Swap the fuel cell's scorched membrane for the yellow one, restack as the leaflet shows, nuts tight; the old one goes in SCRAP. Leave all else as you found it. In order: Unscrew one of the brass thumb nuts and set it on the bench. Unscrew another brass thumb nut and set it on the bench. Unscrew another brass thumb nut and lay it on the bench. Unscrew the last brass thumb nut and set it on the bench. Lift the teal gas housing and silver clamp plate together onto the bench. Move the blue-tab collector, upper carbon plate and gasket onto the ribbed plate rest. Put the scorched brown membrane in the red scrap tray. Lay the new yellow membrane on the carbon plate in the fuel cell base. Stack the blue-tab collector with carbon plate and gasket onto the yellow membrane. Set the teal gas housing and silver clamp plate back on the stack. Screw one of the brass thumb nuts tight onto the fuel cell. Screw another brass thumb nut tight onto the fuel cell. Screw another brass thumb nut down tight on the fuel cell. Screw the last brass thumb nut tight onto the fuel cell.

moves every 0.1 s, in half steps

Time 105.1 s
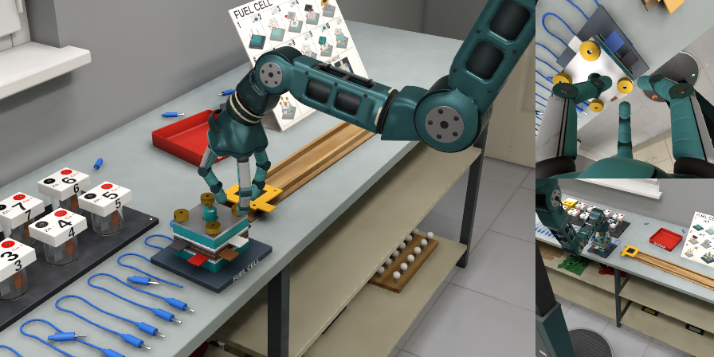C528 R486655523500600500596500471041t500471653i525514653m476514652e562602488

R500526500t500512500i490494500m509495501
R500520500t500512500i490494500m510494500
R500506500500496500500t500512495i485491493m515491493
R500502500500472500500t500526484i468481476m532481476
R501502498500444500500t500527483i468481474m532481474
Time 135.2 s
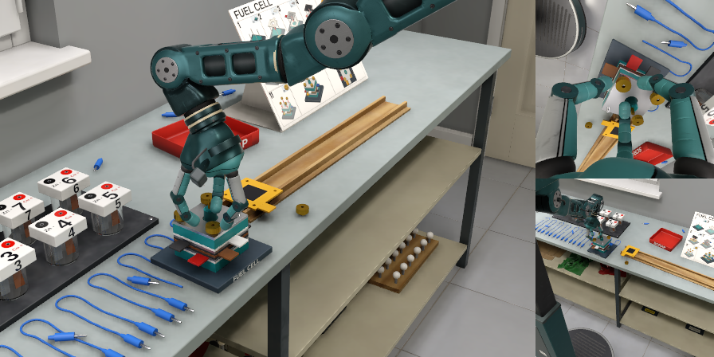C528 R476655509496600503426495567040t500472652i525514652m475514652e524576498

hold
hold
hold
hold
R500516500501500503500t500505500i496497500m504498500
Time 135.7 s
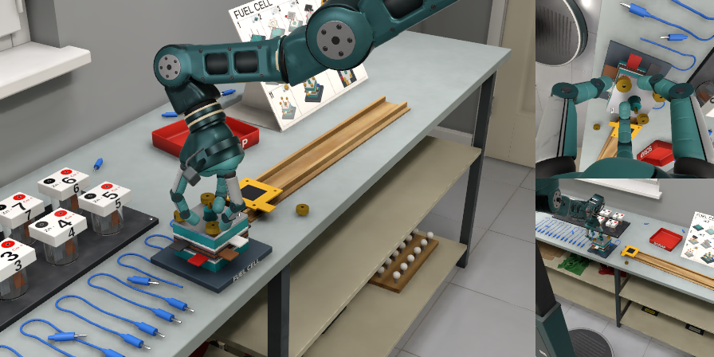C528 R476655509497600503430495571040t500472652i525514652m475514652e524576498

R501530498501500506500t500511500i491495500m509495500
R501522498t500512500i490494500m510494500
R500508500501496503500t500505498i493496497m507496497
R498500499502478501500t500519489i475486484m525486484
R500500500502456501500t500533477i461478465m539477465
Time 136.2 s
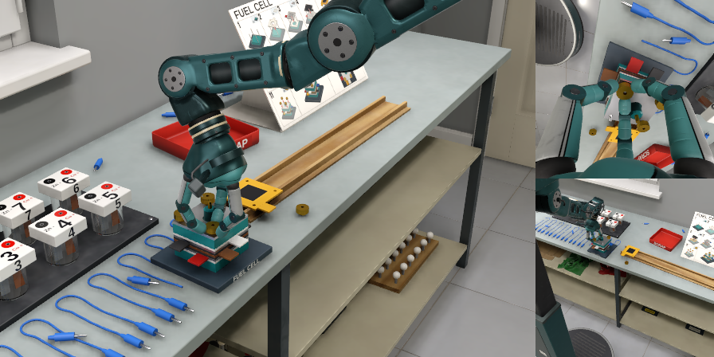C528 R476660509493600504428493569021t500481652i516509652m484509652e524576497

R500498500503434499500t500541468i454474449m546474449
R500496500503422499500t500540468i455474449m545474449
R498496499503428499500
R497496501503444499500i455474449
R497496501501468498500m545474449
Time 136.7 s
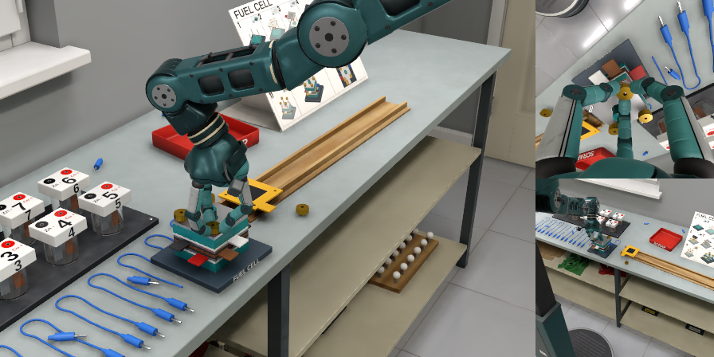C528 R476660509492600502401492511017t500484650i515508650m485509651e521573493

hold
hold
R499496502502474501500t500537471i456475453m544474453
R499496502502446501500t500533476i460477461m540476461
R497496501503424499500t500529481i464479469m536479469
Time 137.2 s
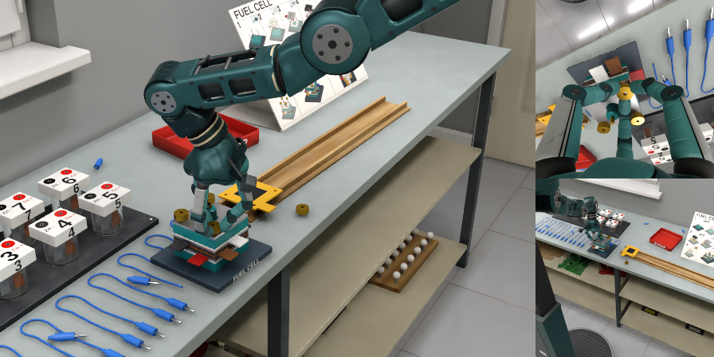C528 R476660509493600500401493493017t500484650i515508650m485509651e522576491

R497496501504408498500t500524486i470482477m530482477
R497496501502400497500t500521489i473484481m527484481
R497496501502400497500t500519490i475485483m525485483
R497498501501400498500t500518490i477486484m523486484
R497498501501400498500t500518491i478487486m522487486
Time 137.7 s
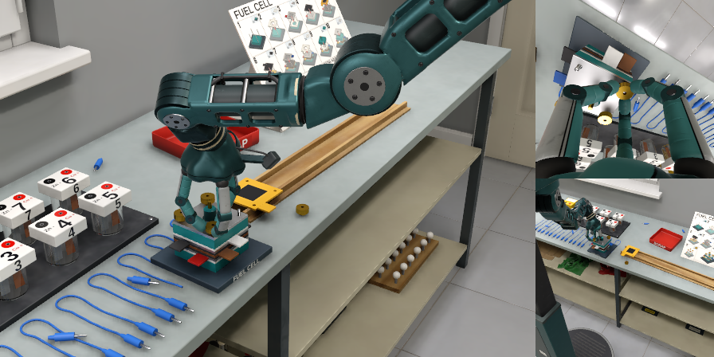C528 R476660509498600496450496413018t500483651i515509651m485509651e532588484

R498498499500400500500t500517491m521487486
R498498499500400500500i479487487m521487487
R498498499500398500500i479487487m520488487
R498498499502400501500
R498498499499400502500t500516492i480487487m519488488
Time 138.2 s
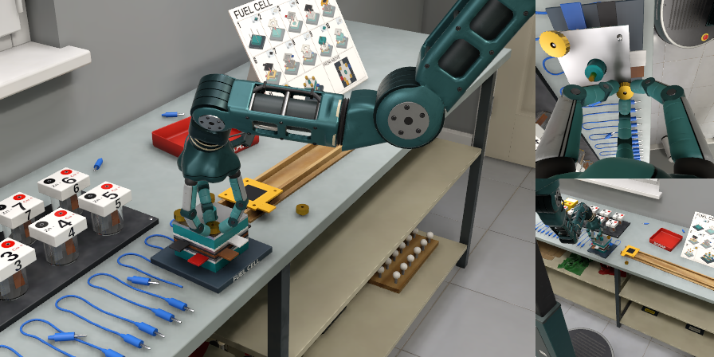C528 R476659509502600497542496409018t500483651i515509651m485509651e547598482

R498498499499404502500i480487487m519488488
R498498499501418503500i480487487m519488488
R498498499501436503500i480487487m519488488
R498498499500464500500
Ri480487487m519488488
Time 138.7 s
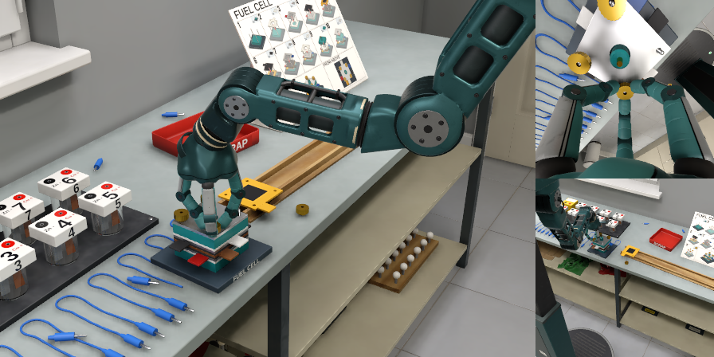C528 R476659509503600498588496453018t500483651i515509651m485509651e553601484

R498498499500498500500i480487487m519488488
Rt500515492i480487487m519488488
Ri480487487m519488488
Rt500512494i485490491m515490491
Rt500504499i495496498m505497498
Rt500499500i501500500m499500500
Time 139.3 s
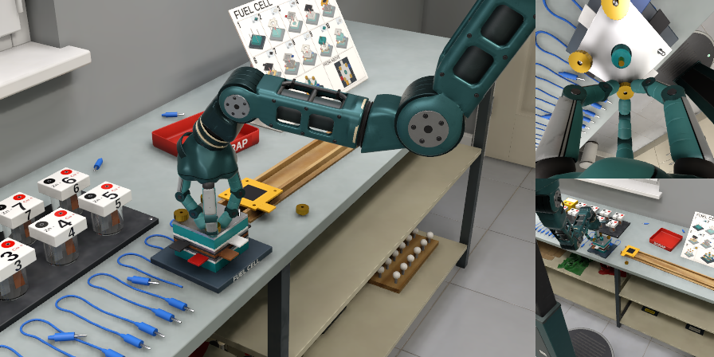C528 R476659509503600499590497456020t500482652i516509652m484509652e553601484

Rt500499500
Rt500498499i501500499m499501499
R503492499498508499500t500498499i501500499m498501499
R503482499498516499500t500494500i504502499m495503500
R502480501501536498500t500492501i507504500m493504501
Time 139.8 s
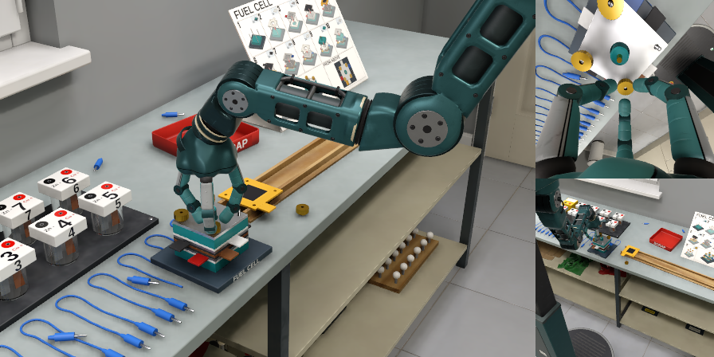C528 R476656509503600498585496448029t500477651i520512651m480511651e553601484

R502486501501558498500i506503501
R503494499500582500500t500496501m496502501
R503500499500600500500
R498500499500608500500
R497500501501610498500t500499500
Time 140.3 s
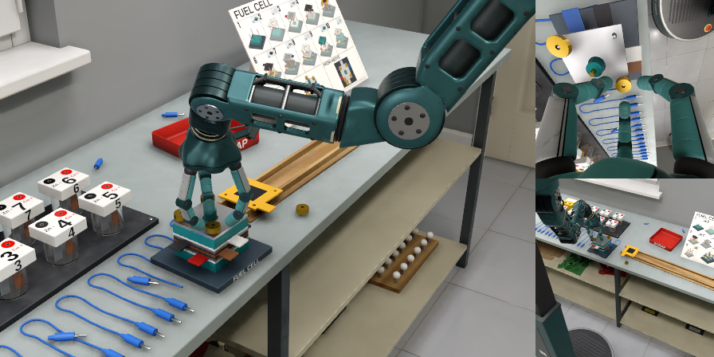C528 R476655509501600496526496404040t500472652i525514652m476514652e545597482

R499500502501610498500
R500498500500608500500
R500498500499610502500
R500500500499610502500
R500500500500610500500
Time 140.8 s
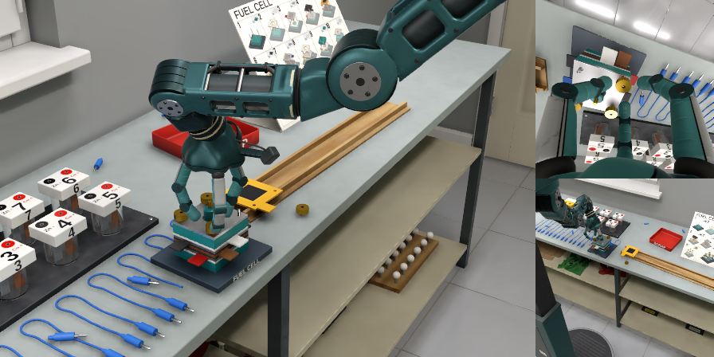C528 R476655509496600498422495437040t500471652i525514652m476514652e530585486

R500498500500608500500
R500498500499610502500
R501500503499610502500
R501500503497610501500
R500498500497608501500
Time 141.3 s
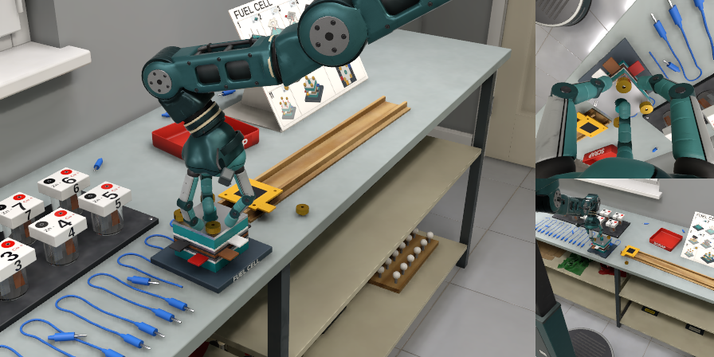C528 R476655509495600502407494536040t500471652i525514652m476514652e521573494

R500498500497608501500
R502500501497610501500
R500500500498610499500
R500502500498610499500
R500502500498608499500
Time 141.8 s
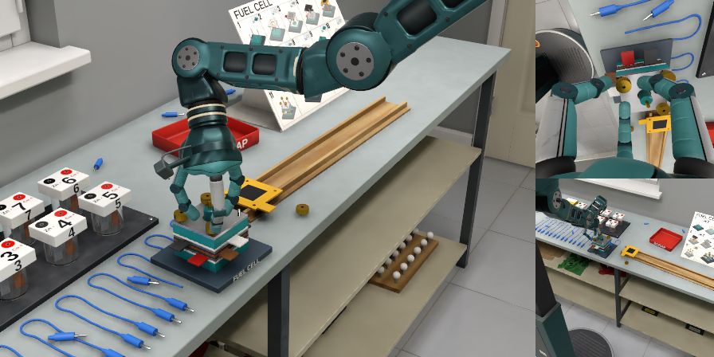C528 R476655509498600504473495596040t500471652i525514652m476514652e531583498

R500500500498610499500
R502500501500610500500
R503500499500610500500
R501500498500610500500
R501500498500610500500
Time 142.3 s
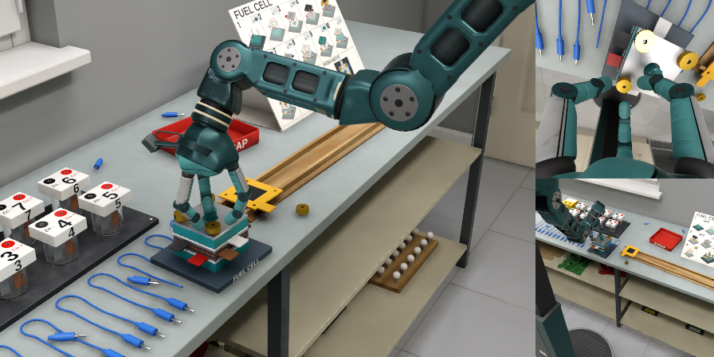C528 R476655509504600503577496564040t500471652i525514652m476514652e546596493

R501502498500608500500
R500502500502606501500
R500500500502590501500
R498498499499570502500
R498500499499540502500
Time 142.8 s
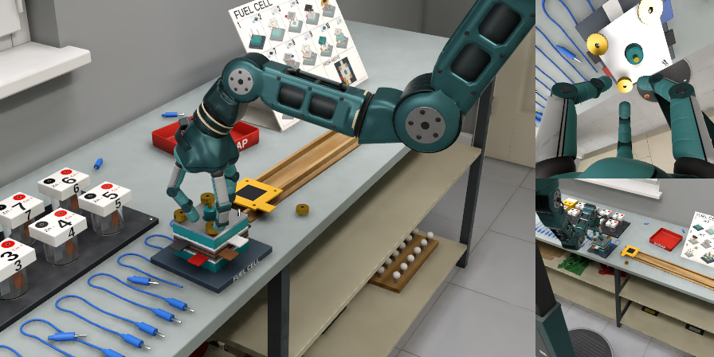C528 R476655509503600499599497487040t500471652i525514652m476514652e553601486

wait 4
R501500498
hold
R501500498
hold
hold
hold
